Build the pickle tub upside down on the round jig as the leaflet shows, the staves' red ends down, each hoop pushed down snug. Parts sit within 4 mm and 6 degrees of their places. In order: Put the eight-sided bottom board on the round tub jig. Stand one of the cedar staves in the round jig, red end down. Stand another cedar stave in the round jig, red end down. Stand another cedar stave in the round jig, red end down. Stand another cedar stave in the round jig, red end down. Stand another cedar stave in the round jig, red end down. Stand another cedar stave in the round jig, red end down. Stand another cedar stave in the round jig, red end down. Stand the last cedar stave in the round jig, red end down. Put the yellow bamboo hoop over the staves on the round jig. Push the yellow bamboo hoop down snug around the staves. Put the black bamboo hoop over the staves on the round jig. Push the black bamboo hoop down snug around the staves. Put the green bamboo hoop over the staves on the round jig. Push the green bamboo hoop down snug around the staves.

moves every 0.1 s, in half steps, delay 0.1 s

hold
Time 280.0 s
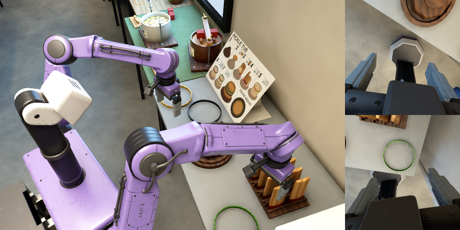C547 R561696357500600500561500421094e482622336 L487695441500600500561500421094e404629445

R500494500 L500494500
R500482500e500482500 L500482500e500482500
R500466500e500466500 L500466500e500466500
R500460500e500458500 L500460500e501458502
R499470498e501468502 L499470498e501468502
hold
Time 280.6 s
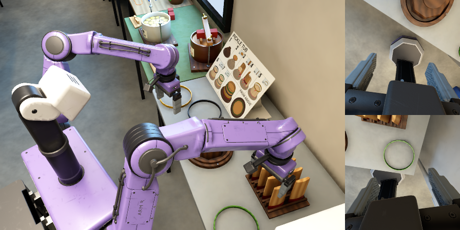C547 R561692357500600500561500421094e482618336 L487691441500600500561500421094e404625445

L500496500
hold
hold
hold
hold
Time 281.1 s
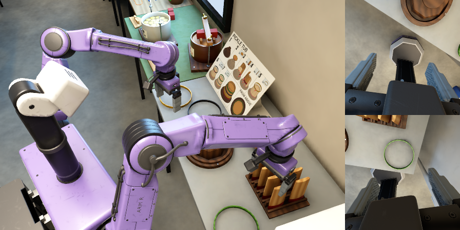C547 R561690357500600500561500421094e482616336 L487689441500600500561500421094e404623446

B500500502
B501500509
B502500520
R500500503 B503500532
L498500504 B504500542
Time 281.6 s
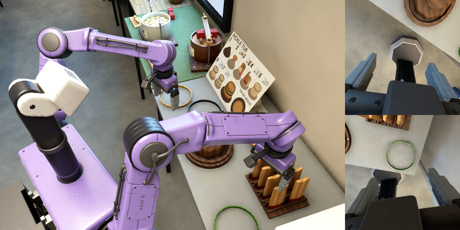C547 R561690362500600500564500423094e482616338 L484688443500600500564500423094e402623445

R497500505 L495500504 B505500551
B506500560
B506500567
R498500501 L498500501 B507500573
B507501577
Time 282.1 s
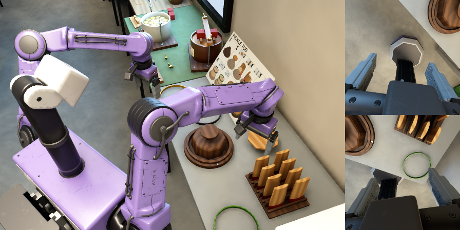C547 R555690394500600500578500438094e484616353 L464688457500600500578500438094e384623443

R498498501 B508501581
B508501583
R498498501 B508501584
B508501583
B508501581
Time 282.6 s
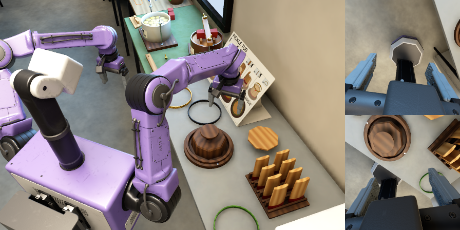C547 R537690437500600500593500463094e481616375 L430689470500600500593500463094e359623433

B507501577
B506501571
B506501564
B506501557
R503500497 B505500549
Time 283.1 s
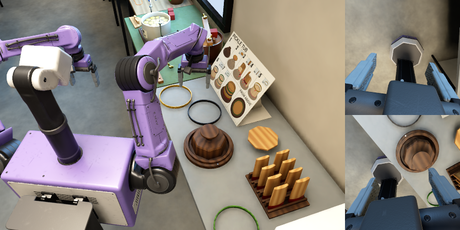C547 R510690467500600500599500489094e472616394 L399689472500600500599500489094e339623417

B503500539
B502500529
L503498497 B502500518
R503500497 B502500508
R504500499 L506500501 B506500501
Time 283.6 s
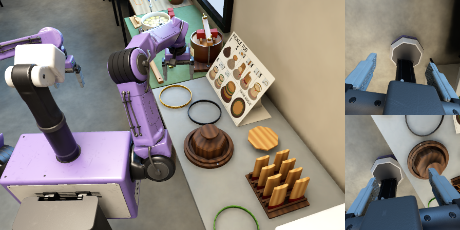C547 R497690478500600500600500500094e466616402 L386688470500600500600500500094e332623408

B515500500
B526500499
B537500499
B547500498
B555500499
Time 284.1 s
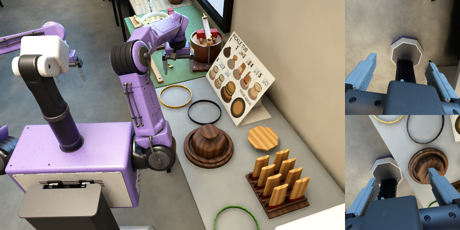C547 R497689489500600500600500500094e466616412 L386688482500600500600500500094e332623417

B562500499
B566500499
B569500499
B570500500
B569500500
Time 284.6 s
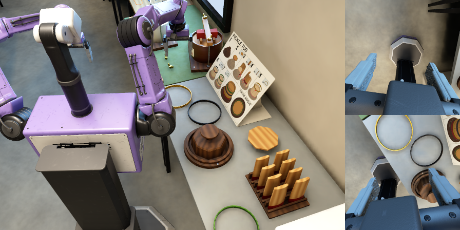C547 R498690523500600500600500500094e466616444 L387688516500600500600500500094e332623449

B566500500
R500500497 B562500500
B555500500
B547500500
B537500500
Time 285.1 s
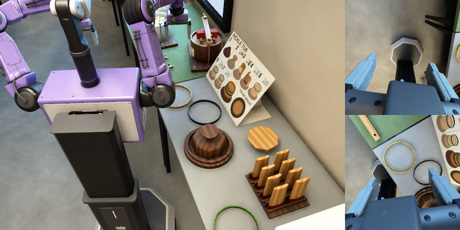C547 R498690556500600500600500500094e466616477 L387689549500600499600500500094e332623483

B527500500
B516500500
B506500499
B500500495
B499500487
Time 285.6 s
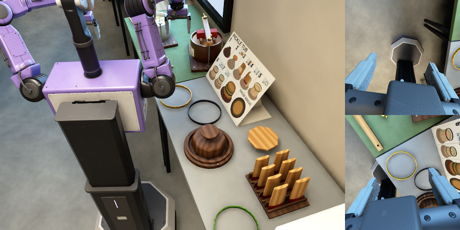C547 R498690566500600500600500500094e466616490 L387689559500600499600500500094e332623495

B501500478
B502500470
R504502505 B502500462
B501500455
L503498497 B502500448
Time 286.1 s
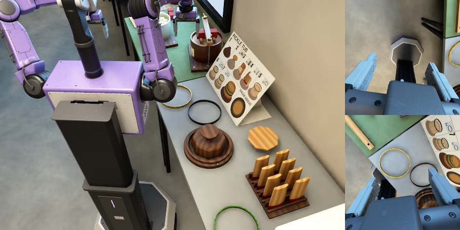C547 R510690558500600500599500490094e470616486 L399689562500600500599500490094e337623503

R502498493 B502500441
B503500435
B503500430
B503500425
L503500500 B503500421
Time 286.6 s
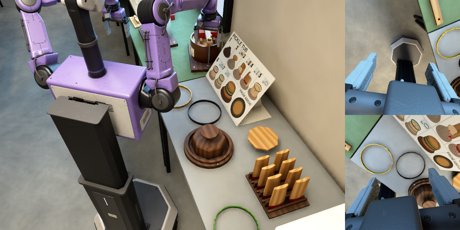C547 R535690535500600500595500467094e479616475 L427689564500600500595500467094e353623521

B503500418
B503500415
R500500497 B503500413
B504500412
B504500413
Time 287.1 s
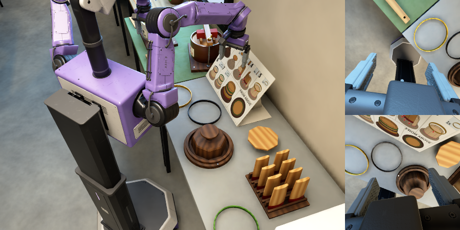C547 R558690498500600500580500441094e487616458 L464688558500600500580500441094e380623538

B504500413
B503500414
B503500416
B503500420
B504500424
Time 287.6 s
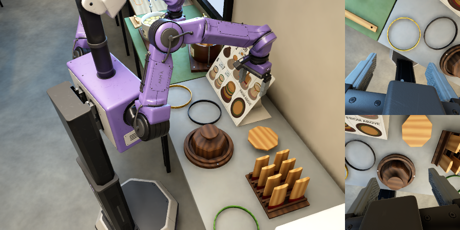C547 R569690455500600500559500419094e489616438 L498688541500600500559500419094e412623548

B503500428
B503500433
L498500501 B502500439
B503500446
R498498501 B502500452
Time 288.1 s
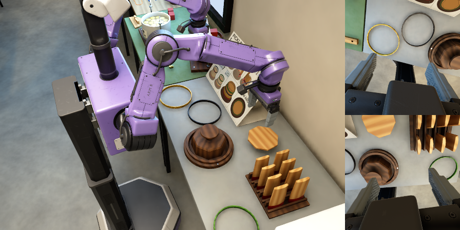C547 R568690420500600500537500407094e487616422 L521689520500600500537500407094e440623548

B502500460
R501500504 B501500468
L497500503 B501500476
B501500483
R500498503 L498500504
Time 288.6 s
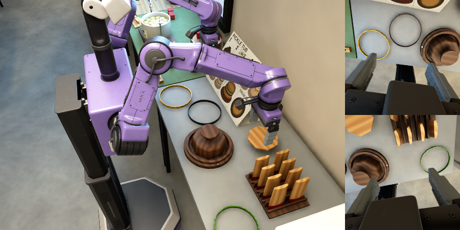C547 R565690402500600500525500403094e484616414 L530689508500600500525500403094e454623545

L500500503
hold
hold
hold
hold
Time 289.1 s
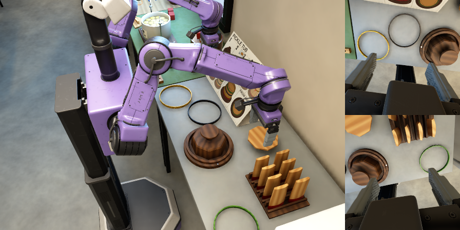C547 R565690402500600500525500403094e484616413 L530689508500600500525500403094e456623545

R501508504506504501500 L493506501500506500495
R502516512510510502491 L487516503500514500485
R503530523519520505500 L475528508500524500500
R507542533528526506493 L465536508500532500488
R509552542537534504500 L459542510500540500500
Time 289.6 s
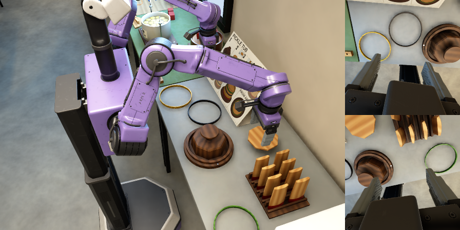C547 R565693404499600507518507402078e485616412 L527692508500600500516500401068e455624547

R511558545541538503492 L458546509500542500489
R511560548544540500500 L456548510500544500500e484530547
R514562548544540497493 L456548510500542500489e484534547
R515562550545540494500 L455548511500544500500
R518562550543542493492e522506464 L455548511500542500489
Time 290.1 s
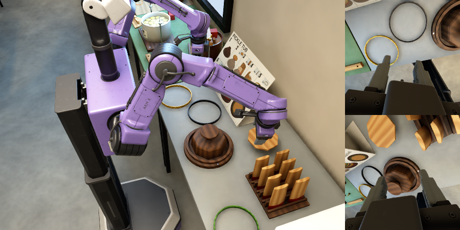C547 R568706414504593537490537408063e491617405 L518702510500600500484500401045e451629556

R518564550544542490500 L458546512500542500500
R521564550541542487492 L461542509500538500496
R521568550541540484500 L468534508500532500500
R522570552540540480493e543528418 L475526505501524502500
R522574552539540478500e556546402 L487516503501514502500
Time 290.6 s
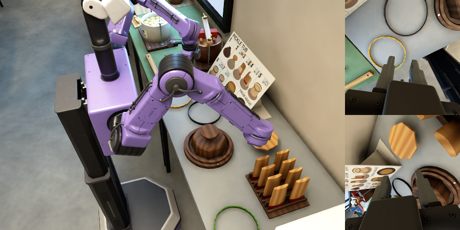C547 R572720426526576560470565431040e497619395 L510711513501600500457500410030e447636564

R524578551536542478493e566566404
R522584549533540478500e577580436
R521590545529536479500e581592482 L500500500
R518594534520530481500
R513594523513522484500
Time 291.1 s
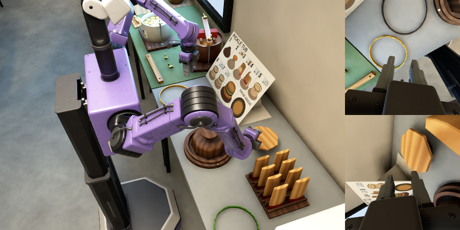C547 R577737437554553566465585460033e511632380 L509712513500600500453500412030e446637565

R507590512
R503584503503504495497
R500572500503500497497
R499558498502500499500
R500536500
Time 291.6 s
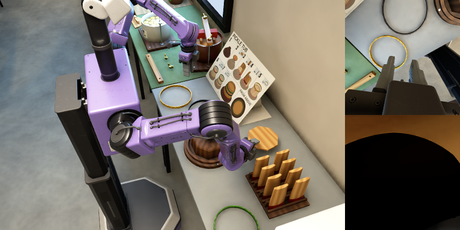C547 R578756439561547564467588466030e523650383 L509712513500600500453500412030e446637565

hold
hold
R498500501
hold
hold
hold
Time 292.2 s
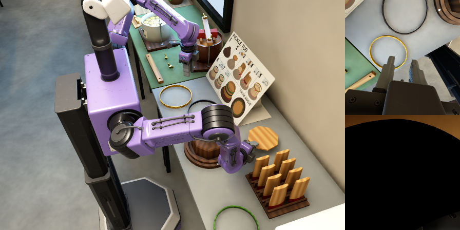C547 R578759439561547564467588466030e525654384 L509712513500600500453500412030e446637565

R508506509
R517510517
R525514524
R525510524
R518498519502500499500
R509484511503500495495
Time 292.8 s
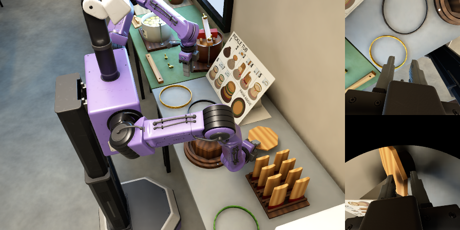C547 R581761442561547564468588466030e526657386 L509712513500600500453500412030e446637565

R505470503506500492500
R501466502508500491496
R503464503509500492500
R504468505509500492500
R504478502
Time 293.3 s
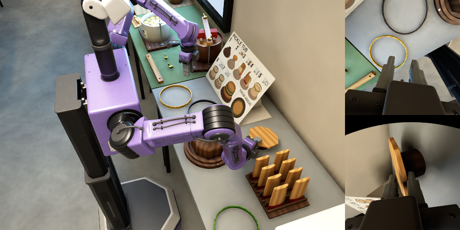C547 R583756444563541566472591470021e525656385 L509712513500600500453500412030e446637565

R501488502
hold
hold
hold
R500500500500500500479
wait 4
